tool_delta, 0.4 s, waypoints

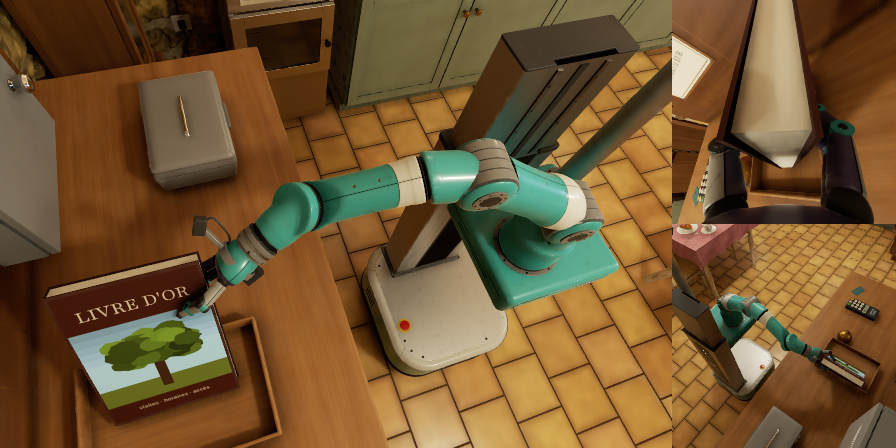R -177 621 164, -75 39 -53, -23 60 76, 22, tips 0 -20 121, 10 16 123, -10 16 123. Camera 783, 7 90 44, 100 -8 0

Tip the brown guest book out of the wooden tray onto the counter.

R500542499512519525486t500527487i500478490m500479491
